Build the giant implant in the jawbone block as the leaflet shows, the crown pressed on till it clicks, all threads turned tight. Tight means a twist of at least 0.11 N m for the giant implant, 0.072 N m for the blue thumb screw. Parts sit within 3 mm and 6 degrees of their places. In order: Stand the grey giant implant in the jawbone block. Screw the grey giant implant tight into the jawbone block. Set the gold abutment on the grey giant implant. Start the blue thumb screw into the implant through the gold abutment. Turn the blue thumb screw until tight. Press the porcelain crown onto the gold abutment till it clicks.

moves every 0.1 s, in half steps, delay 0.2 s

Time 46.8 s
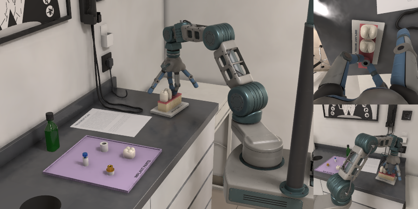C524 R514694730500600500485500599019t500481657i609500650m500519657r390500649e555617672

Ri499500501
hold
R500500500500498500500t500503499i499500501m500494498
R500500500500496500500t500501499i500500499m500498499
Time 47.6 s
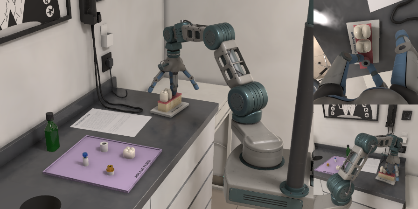C524 R514694730500600500473500596023t500479657i608500650m500521658r393500650e556617672

R500500500500378500500
R500500500500378500500i507500495r492500495
R501500499500378500500r490500494e509510508
R500500500500378500500i508500494r491500494
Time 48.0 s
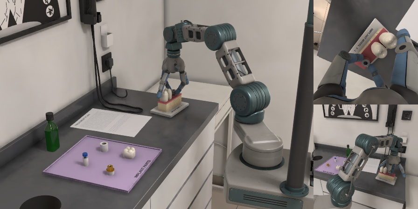C524 R513694730500600500409500542025t500478657i611500648m500522658r392500650e557618673

R499500499500386500500i508500494r492500494
R499500499500428500500i507500494r493500494
R500500500501472499500i505500496r494500495
Ri503500497
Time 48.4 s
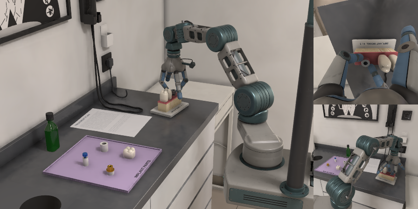C524 R513694730500600500405500469025t500478657i620500641m500522658r380500642e558620674

Ri502500498r498500498
Rr499500499
Rt500505500i501500499m500494499r499500499
R499500499499502501500
R499500499499504501500t500505500m500494500
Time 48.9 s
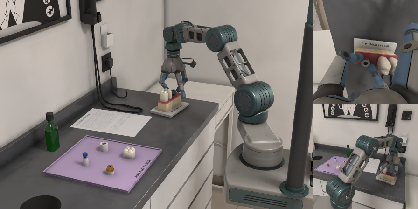C524 R514694730500600500406500467025t500478657i623500638m500522658r377500639e558620673

R500500500500506500500t500502498i499500501m500496498r501500501
R499502499500532500500t500504497i496500504m500494496r505500505
R499502499500576500500i494500505r507500506
R500500500500610500500t500507498i493500506m500492497r507500506
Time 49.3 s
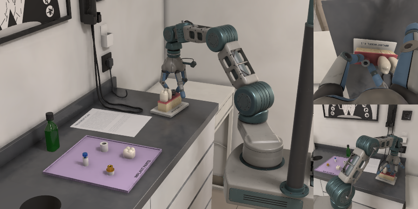C524 R513694729500600500404500472021t500480658i623500639m500520658r377500639e558620674

R500500500500620500500i493500505m500493498r505500504e496498499
R501500501500622500500i493500505r505500504
R501500501500622500500i493500505
R500500500500622500500t500505498i494500504m500492497
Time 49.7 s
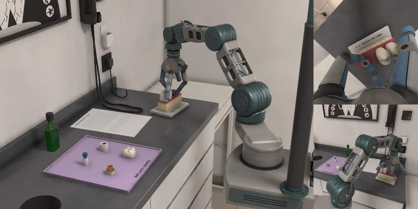C524 R513694729500600500411500546019t500481658i615500645m500519658r384500645e557619673

R500500500500622500500i494500504r500500499
R500500500500596500500
R500500500500550500500r501500500
Rr506500504
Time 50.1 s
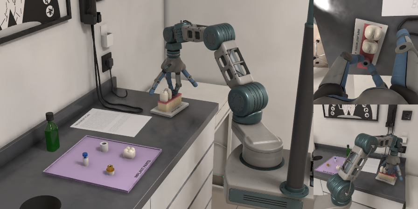C524 R513694730500600500479500598019t500481658i608500650m500519658r387500647e555617672

Rt500504498r505500503
Ri502500499m500493497
Rt500503499m500495498r500500501
R500500500500496500500t500501500i501500500m500498500r498500499
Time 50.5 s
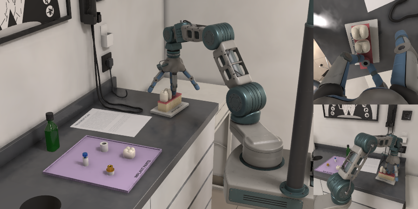C524 R513694730500600500491500600019t500481658i607500651m500519658r391500649e555617671

R500500500500484500500t500499500i499500501m500501500
R500500500500444500500t500497500i498500501m500503500r499500498e510506507
R500500500500404500500i499500500m500503499r500500499
R503500500500382500500i499500500r501500500
